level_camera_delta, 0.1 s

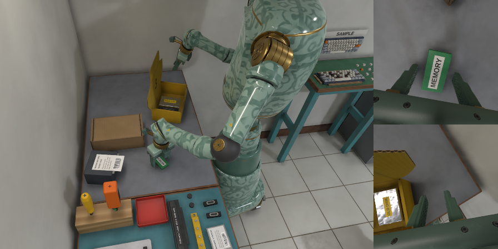R -12 855 1266, -39 91 15, 13 -10 99, 32. L -59 973 714, -5 100 5, 76 0 65, 68. Base. Camera 990, 4 72 69, 100 -6 0

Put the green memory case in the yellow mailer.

L500502500500500500500
